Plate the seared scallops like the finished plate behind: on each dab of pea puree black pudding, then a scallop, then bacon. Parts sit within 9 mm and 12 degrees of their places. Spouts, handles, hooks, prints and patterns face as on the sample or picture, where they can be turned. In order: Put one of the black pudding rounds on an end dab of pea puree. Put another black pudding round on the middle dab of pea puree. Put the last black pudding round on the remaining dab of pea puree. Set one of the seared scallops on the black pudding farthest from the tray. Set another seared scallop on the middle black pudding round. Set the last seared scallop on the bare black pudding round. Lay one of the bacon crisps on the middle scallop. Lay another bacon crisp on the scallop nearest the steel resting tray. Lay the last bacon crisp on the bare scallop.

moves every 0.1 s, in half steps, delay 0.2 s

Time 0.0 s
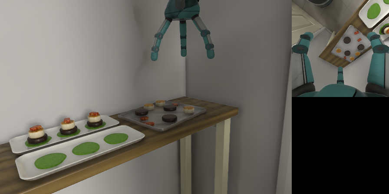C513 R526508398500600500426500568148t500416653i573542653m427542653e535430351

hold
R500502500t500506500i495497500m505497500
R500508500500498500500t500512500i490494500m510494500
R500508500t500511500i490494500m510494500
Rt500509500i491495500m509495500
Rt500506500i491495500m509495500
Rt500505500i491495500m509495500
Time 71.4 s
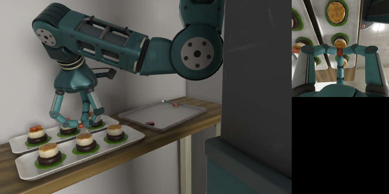C513 R458547369501600500501500400019t500481636i515509637m485509636e522505343

R502506500500490502500
R506514500500482502500
R506520500500484500500
R504522500500490500500
R502520500
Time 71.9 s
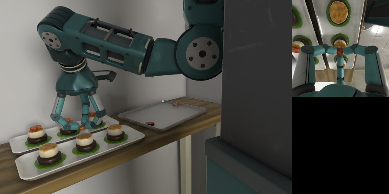C513 R459550369500600500511500401019t500481636i515509637m485509636e525505342

R500514500
R498508500
hold
hold
hold
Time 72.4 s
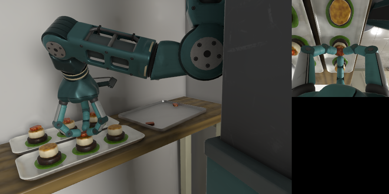C513 R459553369500600500512500401019t500481636i515509637m485509636e526505342

Rt500501500i499499499m500499500
Rt500500499i499500500
Rt500499500i501501500m499501500
R500498500t500498500i502501500m498501500
Rt500497500i503502500m497502500
R500498500t500492500i508505500m492504500
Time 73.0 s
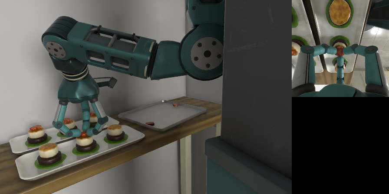C513 R459553369500600500512500401020t500480636i515509637m485509636e526505342

R500490502t500494500m493504501
R504480504500502500500
R524480522500510500500
R545486541500518500500
R558492552500528500500
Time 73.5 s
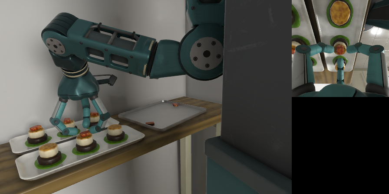C513 R460550370500600500511500401037t500473636i523513637m477513636e527505342

R562496555500534500500
R560500553500536500500
R556502550500536498500
R554500550502536498500
R555500548502538498500
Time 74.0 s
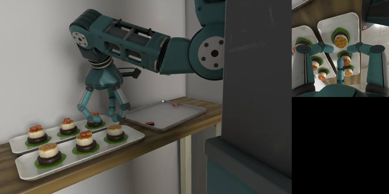C513 R476549383499600499483499401038t500473636i524514637m477513636e532505340

R555500548500538498500
R552500550500536500500
R554500552502536500500
R556504550502536498500
R553520546500534498500
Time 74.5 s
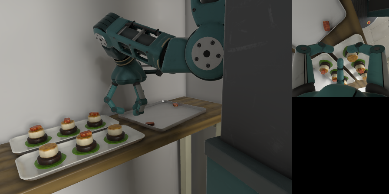C513 R490549397499600499451499413038t500473636i524514637m477513636e530505340

R543536539500530498500
R526538524502522498500
R509532511502514500500
R502520502500508500500
hold
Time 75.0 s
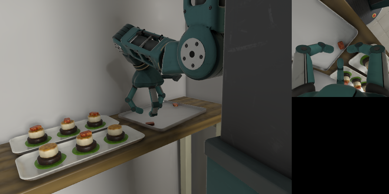C513 R501556406500600500429500429038t500473636i524514637m477513636e528505342

hold
hold
hold
R498512500
R498524500
R498524500
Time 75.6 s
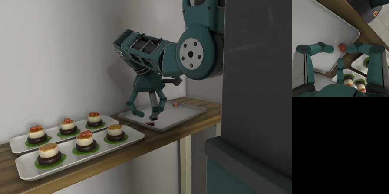C513 R501558407500600500428500431038t500473636i524514637m477513636e528505342

R498518500502500500500
R500510500
hold
hold
Rt500506500i496498500m504498500
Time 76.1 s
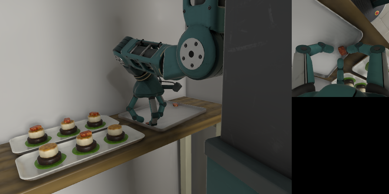C513 R501562407500600500428500431037t500473636i523514636m477513636e528505342

hold
Rt500505500m504498500
Rt500503500i496498500m504498500
Rt500503500m504498500
Rt500503500i496498500m504498500
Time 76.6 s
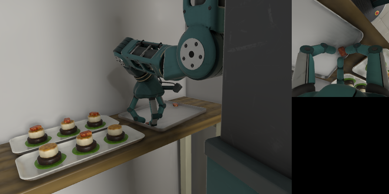C513 R501563407500600500428500431027t500479636i519511636m481511636e528505342

Rt500503500i496498500m504498500
Rt500504500i496498500m504498500
Rt500500499i499500499m501499499
R500502500t500500498i498499498m502499498
hold
Ri498499499
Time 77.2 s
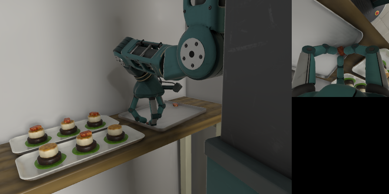C513 R501562407500600500428500431020t500481636i517510636m484509636e528505342

Rt500501500
hold
hold
R500488500
R500474500500498500500
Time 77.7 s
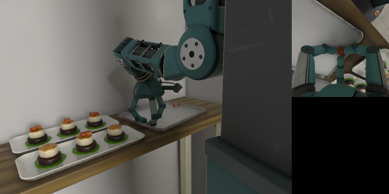C513 R501563407500600500428500431021t500481636i516509636m485509636e528505342

R496452498500492500500
R491436489500486500500
R468438470500476500500
R448454448500468500500
R433476435498464500500
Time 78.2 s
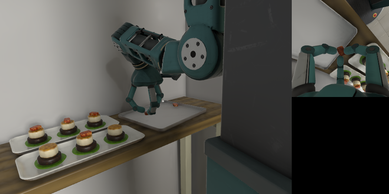C513 R498550404500600501435500424020t500481636i516509636m485509636e529505341

R429492431498464500500
R431500435500468500500
R440502441500474500500
R455502457498482502500
R470502472498488502500
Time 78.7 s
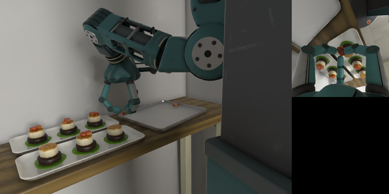C513 R480547387500600501461501408020t500481636i516509636m485509636e530505341

R485500485
R494500496i498498499
R498500500i498498499
Ri498498499
hold
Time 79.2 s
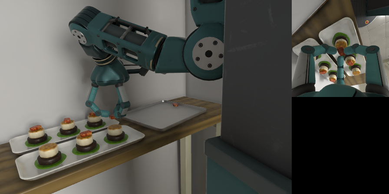C513 R476547383500600500466500406020t500481636i516509636m485509636e529505341

hold
R500514500500506500500
R500526500498510500500
R500528500
R500522500500502500500
R502512500
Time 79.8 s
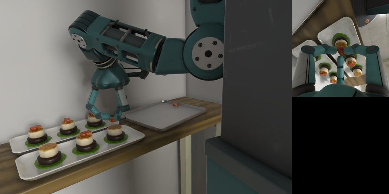C513 R476550383500600500462499408020t500481636i516509636m485509636e529505341

hold
R500500500
hold
Ri499498499m501499500
Ri500499500m500499500
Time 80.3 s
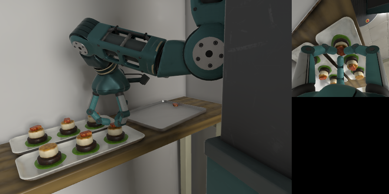C513 R476553383500600500462500408020t500481636i516509636m485509636e529505341

Rt500499500i501500500m499500500
Rt500498500i501501500m499501500
Rt500497500i502501500m498501500
Rt500493500i507504500m493504500
R500498500t500492500i508505500m491505500
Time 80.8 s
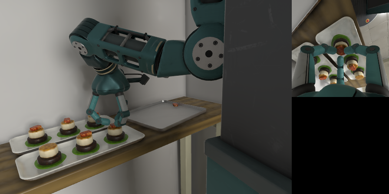C513 R476553383500600500462500408023t500479636i517510636m484510636e529505341

R502488502
R505480508500502500500t500497500
R520482528500506500500
R538488549500510500500
R553496568500516500500
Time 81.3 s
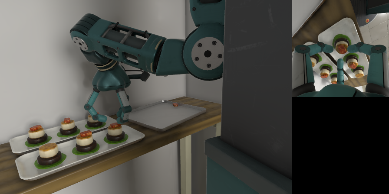C513 R478550385500600500460500408041t500471636i525515636m475514636e529505341

R558500579500520498500
R560500585502522498500
R560500585502524498500
R562500583502526500500
R562500583502526500500
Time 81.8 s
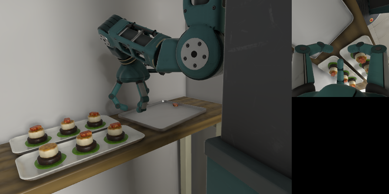C513 R493549406500600499444499417042t500471636i525515636m475515636e527505343

R562500585500526498500
R562500585500526498500
R562500585502526498500
R562500585502528498500
R562498583502528498500
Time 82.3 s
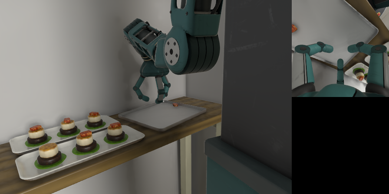C513 R510549428499600499426499433042t500471636i525515636m475515636e522504357

R562498583502526498500
R560500583500524498500
R558504581500522500500
R549520568502518500500
R538536551502516498500
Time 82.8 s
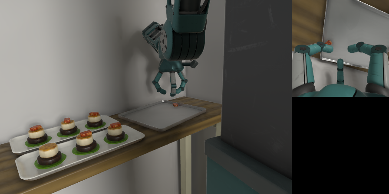C513 R526549450500600499412499452042t500471636i525515636m475515636e522497377

R522538528502512498500
R507530511
R500518502502502500500
R498506500
hold
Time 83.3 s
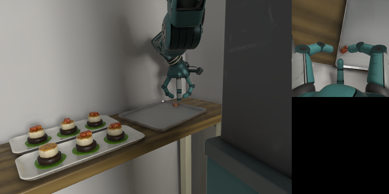C513 R532557457500600500408500460042t500471636i525515636m475515636e523493385

hold
hold
R504512500498494500500
R508522501498490500500
R506524500500492500500
R502520500
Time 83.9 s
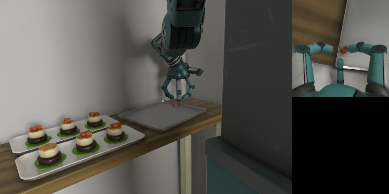C513 R532559457500600499409500458042t500471636i525515636m475515636e523493385

hold
R500502500
R500500500
hold
hold
R502500494
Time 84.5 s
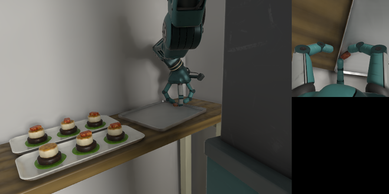C513 R533563458500600500410500456042t500471636i525515636m475515636e524493385

R503500486
R503500482
R503500482
R503500482
R503500484
R503500486
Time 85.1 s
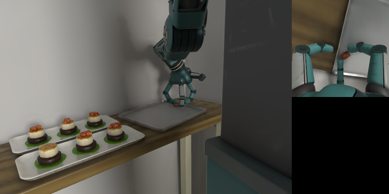C513 R533563454500600500410500456042t500471636i525515636m475515636e524496381

R503498490
R500492496500502500500
R498488502500506500500
R494486504500518500500
R492490501500530500500
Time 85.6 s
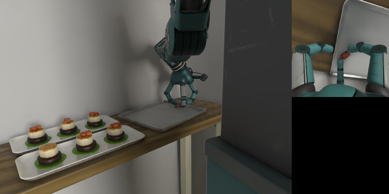C513 R534561451500600500410500457042t500471636i525515636m475515636e524497379

R490492501500536500500
R490494499500538500500
R490494499500538500500
R490496499498536500500
R490496497498536500500
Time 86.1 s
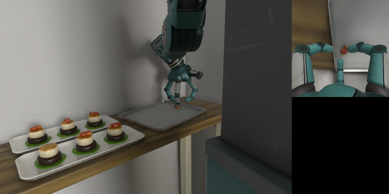C513 R531559452500600500401500488042t500471636i525515636m475515636e523494384

R490496497500536500500
R490494499500536500500
R490494499500532500500
R494496500500520500500
hold
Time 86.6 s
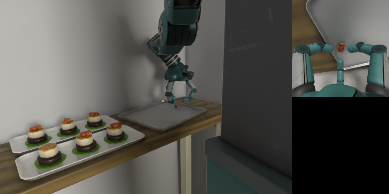C513 R529558451500600500402500521042t500471636i525515636m475515636e521490390

hold
hold
R498500500500500500500
hold
hold
hold
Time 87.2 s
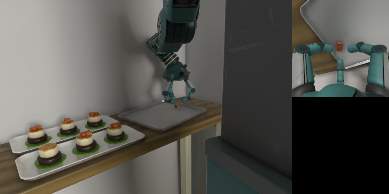C513 R528558451500600500403500524042t500471636i525515636m475515636e521489391

R504512498
R506524496
R504526496
R500520500
R500512500
hold
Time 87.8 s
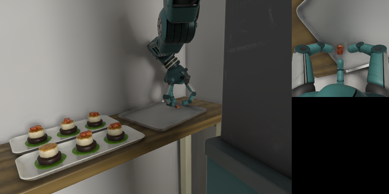C513 R529562450500600500403500524042t500471636i525515636m475515636e521489391

hold
hold
Rt500507500i496498500m504497500
hold
Ri496498500m504497500
Rt500503500i496498500m504497500
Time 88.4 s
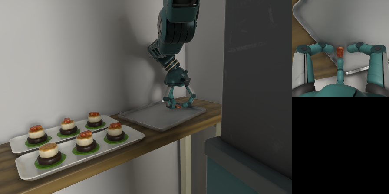C513 R529563451500600500403500524034t500476637i523513636m477513637e521489391

Rt500502500i496498500m504497500
Rt500502500i496498500m504497500
Rt500503500i496498500m504497500
Rt500504500i496498500m504497500
Rt500504500i496498500m504497500
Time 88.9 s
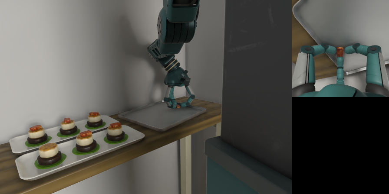C513 R529563450500600500403500524023t500480637i518510636m483510637e521489391

Rt500504500i496497500m505497500
Rt500501498i498499498m502499498
Ri497498497
hold
Rt500501499i498499498m500500499
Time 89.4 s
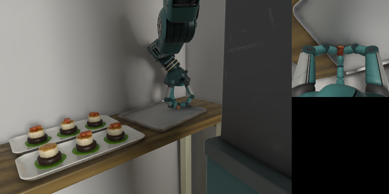C513 R529563450500600500403500524018t500481637i516509637m487508636e521489391

hold
hold
R500488500
R500472500
R496452498500492500500
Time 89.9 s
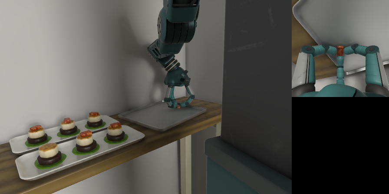C513 R529562450500600500403500524019t500481636i516509636m486508636e521489391

R491436489498484500500
R470440468498474500500
R450454448500466500500
R439476433500464500500
R437492431500464500500
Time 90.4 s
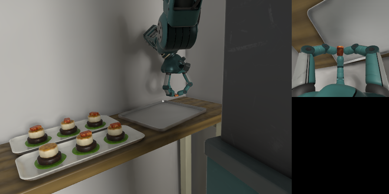C513 R523548445500600500400500507019t500481636i516509636m486508636e519495381

R439500433498462500500
R443502436498462502500
R444502440500464502500
R444502442500464500500
R446500442500464500500
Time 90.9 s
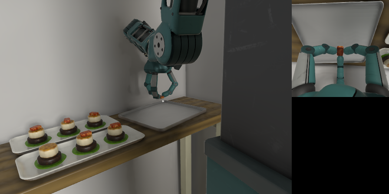C513 R507547427500600500404500473019t500481636i516509636m486508636e518502363

R446500442498464502500
R448500442498464502500
R448500444500464500500
R448502446500464500500
R450502446498464502500
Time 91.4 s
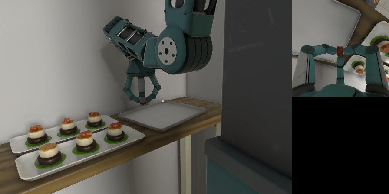C513 R493547411501600500418501442019t500481636i516509636m486508636e520504352

R450500444498464502500
R448500444500464502500
R448500444500464500500
R448500444498464500500
R446500444498464502500
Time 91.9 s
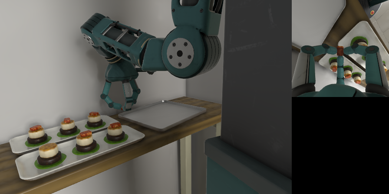C513 R479547396501600500442501418019t500481636i516509636m486508636e522505346

R446500444500462502500
R446500442500462502500
R444500440498464500500
R442500438498464500500
R441500437500464502500
